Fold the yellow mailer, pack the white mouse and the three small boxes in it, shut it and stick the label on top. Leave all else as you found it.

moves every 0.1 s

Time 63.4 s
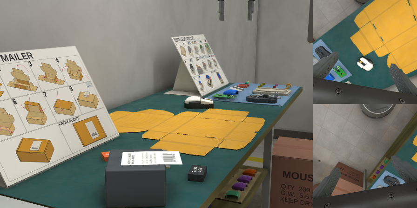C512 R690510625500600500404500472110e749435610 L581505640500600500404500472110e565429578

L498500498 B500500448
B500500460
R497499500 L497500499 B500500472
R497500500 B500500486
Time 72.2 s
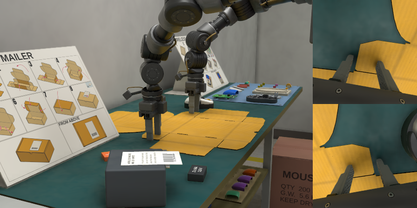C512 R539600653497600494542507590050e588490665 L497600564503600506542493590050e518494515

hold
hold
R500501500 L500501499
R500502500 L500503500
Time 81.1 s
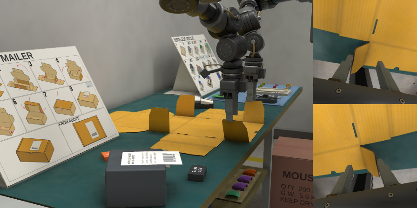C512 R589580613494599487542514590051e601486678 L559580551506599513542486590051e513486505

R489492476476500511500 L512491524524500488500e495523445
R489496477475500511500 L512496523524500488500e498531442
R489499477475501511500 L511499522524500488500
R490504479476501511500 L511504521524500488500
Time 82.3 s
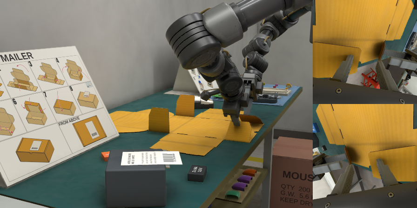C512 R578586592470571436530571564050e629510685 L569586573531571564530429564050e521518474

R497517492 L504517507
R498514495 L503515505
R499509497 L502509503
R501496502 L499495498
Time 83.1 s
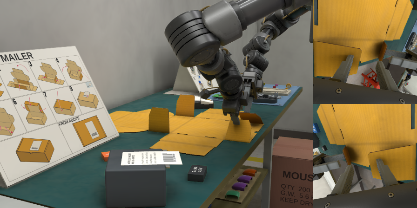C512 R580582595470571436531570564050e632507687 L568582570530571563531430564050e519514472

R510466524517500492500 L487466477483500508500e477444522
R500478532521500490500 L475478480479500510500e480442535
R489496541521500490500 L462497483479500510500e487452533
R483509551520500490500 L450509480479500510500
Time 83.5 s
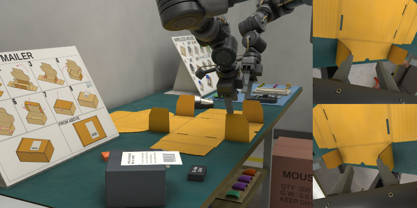C512 R581574605477585453537552577050e623492689 L561574563522585547536448577050e512494481

R484514560520500490500 L444513474480500510500
R491517564518500491500e491483499 L445515466483500508500
R497518565514500493500e502489502 L448518461486500506500
R502519564512500494500e508494504 L450519458488500505500
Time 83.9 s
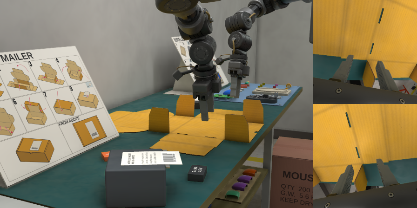C512 R576580631489597477542525587050e619485688 L537580549511597522541475588050e511486482

R502520563511500495500e509498504 L453520459490500505500
R502523561510500496500e506502502 L455523460490500505500
R502527555509500496500 L459527464491500505500
R502531539506500497500 L471531475494500503500
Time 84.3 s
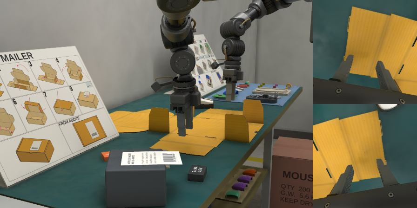C512 R577589655496599490543511590050e622485689 L519589534505599509542490590050e511486476

R501533521504500498500 L485533487497500502500
R500526507 L494526495
R499515501 L499515499
R500507500 L500507500
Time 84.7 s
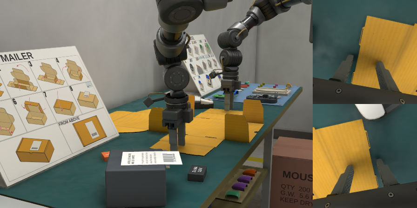C512 R577599661498600493543507590050e621491688 L515599530503600506543493590050e512493477

R500504499 L501504500
R501502499
hold
hold
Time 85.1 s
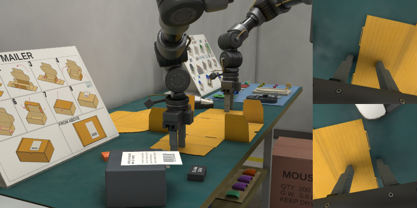C512 R577600661497600494543507590050e620492688 L515600530503600506543493590050e512493477

R498500496 L502500504
R497500493 L503500508
R495500490 L504500510
R496499491 L504500509
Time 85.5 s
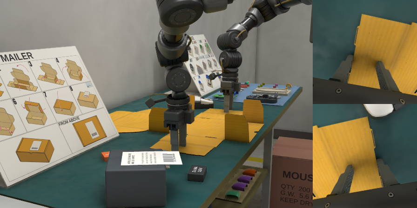C512 R576600658498600494543506590051e619492687 L516600532502600506542494590051e512494479

R497498494 L503498506
R497495495499500501500 L503495506
R496491495497500502500 L503491506503501498500
R496488495494500503500 L503488506506501497500e499492489
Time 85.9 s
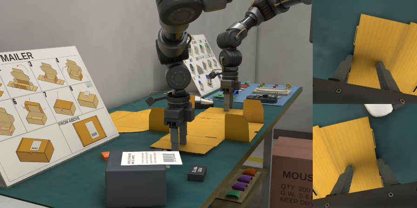C512 R576598658498600494543507590052e619491687 L516598533503600506543493590052e512493480

R496485494490500505500 L503485507510500495500e499490480
R496482493487500507500 L504482508514500494500e501492469
R495478491483500509500 L505479509517500492500
R494476490481500510500 L505476510519500491500
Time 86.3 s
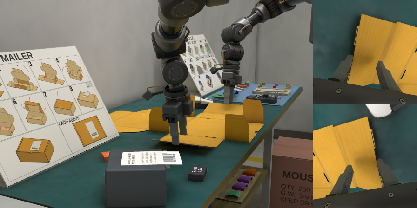C512 R576591657490597478542525587052e628488691 L517591534510597522541476588052e512489469

R493475488480499510500 L506475512521500490500
R493476486479499510500 L507476514521501490500
R492478484479500510500 L508478516521501490500
R492482485481500510500 L507482515519501491500
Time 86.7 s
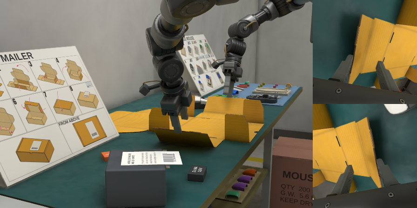C512 R574581653478586454537551578051e640487694 L519581538521586546537449578051e515489455

R496495494490500505500e510502501 L503494507511500495500
R501509505498500501500e500501500 L498508496501500499500
R505517512504500498500 L495517488496500501500
R506520515505500497500 L493520485495500502500
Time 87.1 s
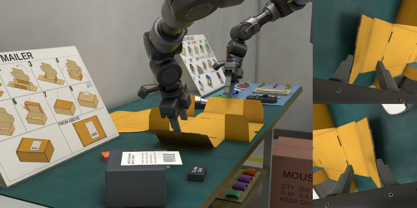C512 R575584655477585453537552577050e641487694 L518584535522585547537448577050e517491452

R506522515 L493523485497500501500
R507524514 L493524486
R506524509 L496524490
R502520503 L499520497
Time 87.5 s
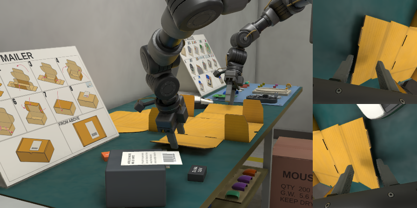C512 R577593660479586454537550578050e640491694 L515593531522586546537450578050e517495452

R496513493 L504512507
R492504485500500501500 L507504515e497502512
R491492482496500502500 L508492518504500498500
R493482484492500504500 L508482516508500496500
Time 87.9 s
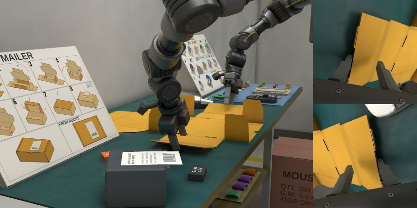C512 R575594656478585452537553576051e638493693 L517594535523585547536447577051e517497455

R492471482488499506500 L509470518513500494500
R493464484487500507500 L508464516514500494500
R491456483487500506500 L508456518513500494500
R489453477489500505500 L511452523511500495500
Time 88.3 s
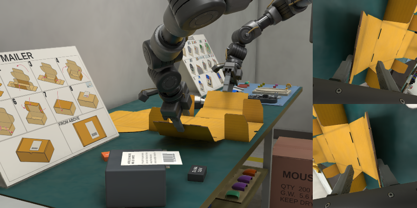C512 R571579649471574439532568566050e644491694 L521579542529574561531432567050e518495449

R486454470494500503500 L515454531
R484460465 L518460536e491487517
R480467459e482490499 L520467542e488486528
R478475456e473494496 L521475544
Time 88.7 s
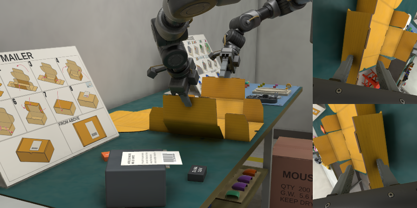C512 R565564634470571437531570564050e642487695 L528564557530571564530430564050e516489454

R476483453e469497494 L522483547
R476490452 L523490548
R478499453 L522499546
R481502460 L519502540
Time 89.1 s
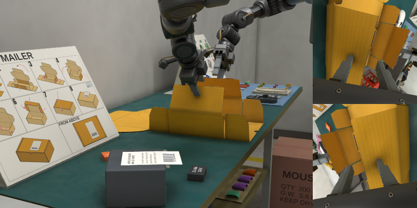C512 R556561615470571436531570564050e628487691 L536560575530571564530430564050e512490470

R492497482 L509497518
R504485507 L497486493
R515474529 L486475470
R520471534501500500500 L486471460499500501500
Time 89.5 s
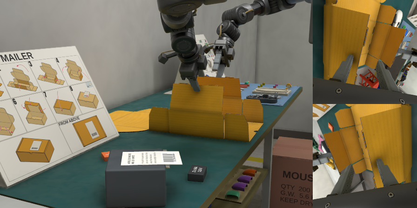C512 R556556617470571436531570564050e629485692 L535556574530571564530430564050e512488470

R514481519511500495500 L500482465489501505500
R505497496522499489500e459469488 L519499476477501510500e493460528
R497513481530499485500 L531515482469501514500
R494525480532500484500 L533524481467500515500
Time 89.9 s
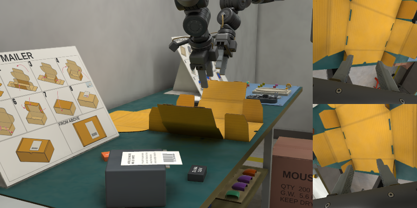C512 R560553619479587456537549579050e619474689 L541553562521587544537451579050e510474475

R493535479532500485500 L536530479468500515500
R493537479530500487500 L536530479471500515500
R496532482523500490500 L530525483477501512500
R498523487516500493500 L521517488484501509500
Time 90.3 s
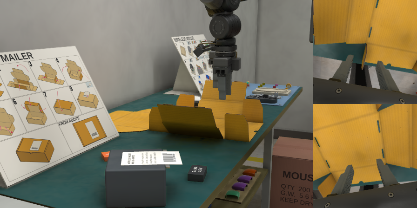C512 R557566611496600492543509590050e586473665 L554564555504600507543492590050e514469509

R499512495509500496500 L511509494492500504500
R499504498
hold
hold
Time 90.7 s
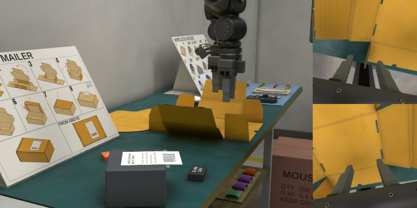C512 R557569610500600500543500590050e581474658 L556567553500600500543500590050e517470517

hold
R498516496500500500540 L508506499501500504472
R495533493500500500540e493523489 L516512497503500508500e513509528
R494551490500500500540e491537484 L525520496505500512500e523512547
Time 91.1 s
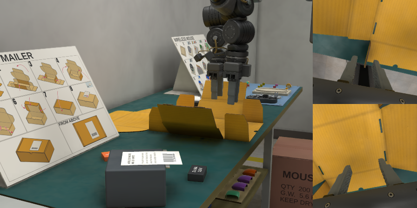C512 R555578608500600500543500590065e579478656 L560570553493600503543500590026e518472521

R493555490500499500540e492540483 L526524496506500513500e531511557
R496552493499500500537e496537486 L521528498505500510500e530519549
R498543496e499531490 L513530499503500506500e520526528
R498528499500500501500 L505525499e509524510
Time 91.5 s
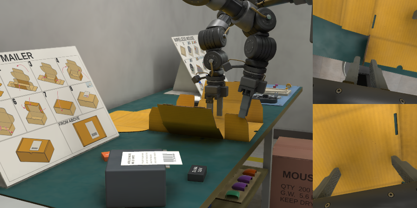C512 R554597606500600500543500590110e577492650 L568581552481598509543500590022e529479539

R499518498 L501518498
R499512499 L499510498
R500510500 L500504499
R501510500
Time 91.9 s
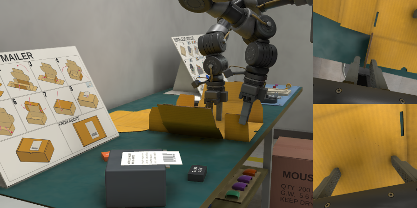C512 R554600605500600500542500591109e578496649 L568585551481598509543500590022e530484539

R501513500
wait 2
L498500501
hold
L497500502
L496500503
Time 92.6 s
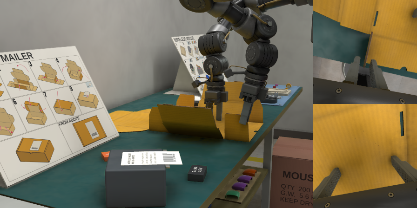C512 R554600605499600500542500591109e578496649 L568585551481598509543500590022e530484539

hold
hold
hold
L498500500500500500496
hold
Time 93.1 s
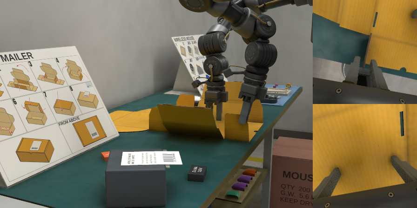C512 R554600605499600500542500591109e578496649 L568584552481598509543500590022e529484539

hold
L498500501500500499496
hold
L498501501500500500496
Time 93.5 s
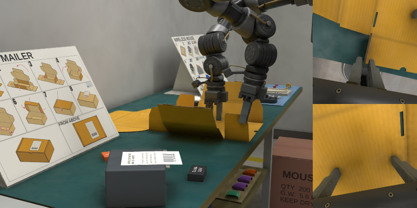C512 R554600605499600500542500591109e578496649 L568584552481598509543500590014e529484539

hold
L498501501500500500497
L498500501
L498500500500500500497
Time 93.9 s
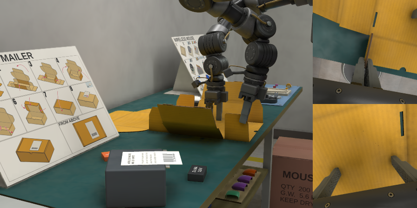C512 R554600605499600500542500591109e577496649 L568584552481598509543500590005e529484539

hold
hold
L497500499498500499500
L496498502496500497500
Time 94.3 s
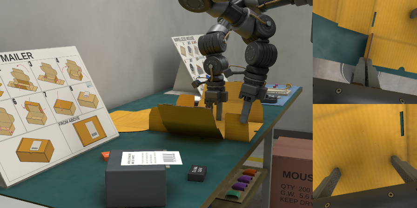C512 R554600605499600500542500591109e577496649 L568584552482598510543498590003e529484538

L494496503494500493506
L491494504492500487500
L487492505491500482500
L482491507489500477500
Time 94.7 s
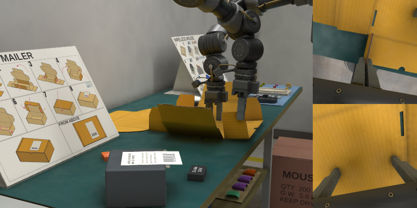C512 R554600605499600500542500591109e577496649 L566582554498600501542500591003e522481527

L478491509487500475500
L474493511487500474500
L471495513490500479500
L469499514494500488500
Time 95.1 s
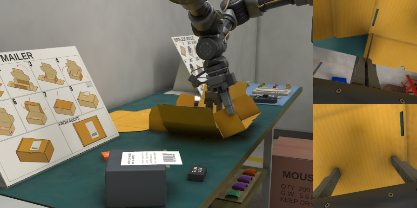C512 R553600605499600500543500590109e578496649 L558578557534593484542500591003e518480519

L468504515498500496500
L468508515499500499500
L469513515499500500500
L470517514500500500500
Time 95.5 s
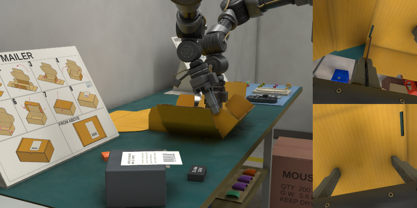C512 R553600605499600500543500590109e577496649 L548579562540590481542500591003e520481524

L472521513
L475525511
L479525510
L486522507
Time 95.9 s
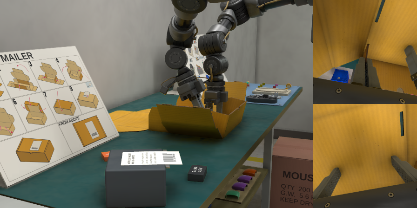C512 R553600605499600500543500590109e577496649 L538586566541589481542500591003e524486531

L491516504
L495511502
hold
hold
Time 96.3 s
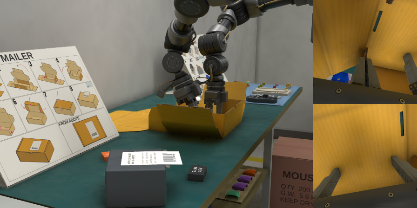C512 R553600605499600500543500590109e577496649 L536589567541590481542500591003e526488533

hold
L503499499500501501519
L504492499500501502500
L495488503503501507500
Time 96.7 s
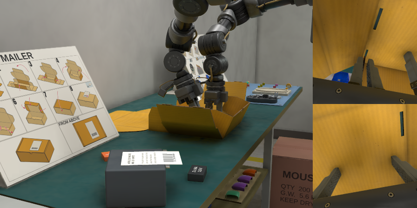C512 R553600605499600500543500590109e577496649 L538588567539590481543500590017e525487532

L479487509507501515500
L467487514511500523500
L459485517514500527500
L453483521514500528500
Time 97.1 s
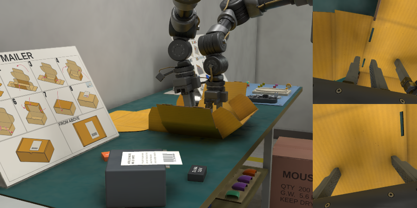C512 R553600605499600500543500590109e578496649 L527582571512599494543500590022e520478525

L450485523513500526500
L447492526509500519500
L447501525505500511500
L452511523
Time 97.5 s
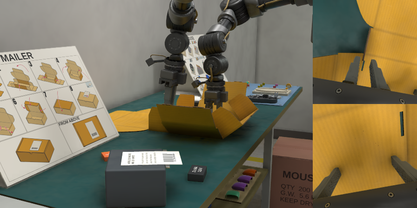C512 R553600605499600500543500590109e578496649 L507578580486599507543500590022e520474525

L460518518
L473523513
L484522508
L494515504e505515503
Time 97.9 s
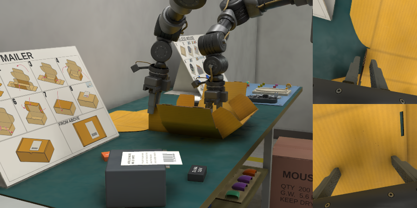C512 R553600605499600500543500590109e577496649 L496585586485599507543500590022e524483532

Le501509499
hold
L499502500500500500500
hold
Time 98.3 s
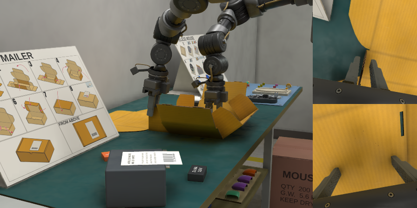C512 R553600605499600500543500590109e578496649 L495586586484598507543500590022e525485532

hold
L498502501500500500496
hold
hold
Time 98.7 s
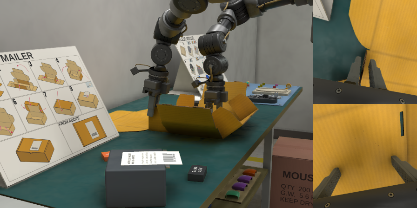C512 R553600605499600500543500590109e577496649 L495586586484598508543500590018e524485532

L498501501500500500496
hold
L498501501500500500496
hold
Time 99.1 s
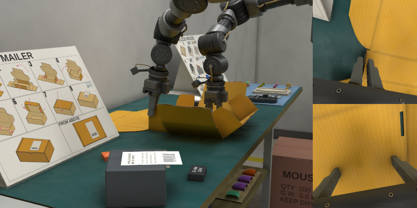C512 R553600605499600500543500590109e577496649 L495586586484598508543500590010e524485531

L499502501500500499497
hold
L498502501499500500497
hold
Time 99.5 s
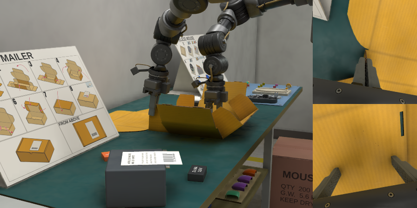C512 R553600605499600500543500590109e577496649 L496586586484598508544500590003e524485532

L497502499499500500500
L499501499500500501500
L501500499501500504500
L505497498503499508506
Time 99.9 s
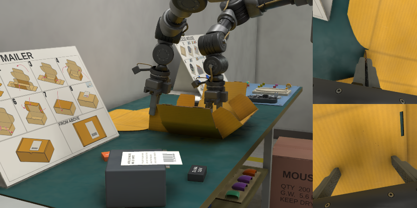C512 R553600605499600500543500590109e577496649 L496585586481598510543500590003e524485531

L507495497505500513500
L510493495508500518500
L514492493510500521500
L518492491509500520500
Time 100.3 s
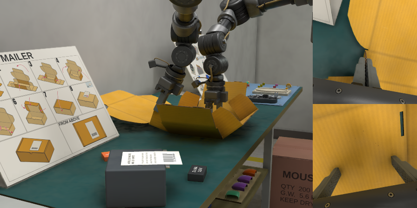C512 R553600605499600500543500590109e577496649 L501581584455587521543500590003e520481524

L523494489506500514500
L527497488502500505500e501498503
L530500487499501498500e500495503
R501514502 L531505487497501494500
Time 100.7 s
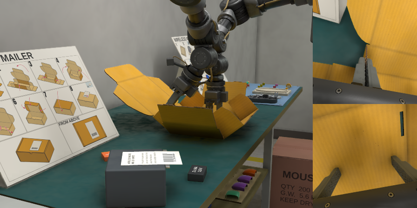C512 R553600605500600500542500591109e577496649 L510579579446581525542500591003e520480524

L531510487496501492500
L529514488495501491500
L528519488495501491500
L525522489495501491500
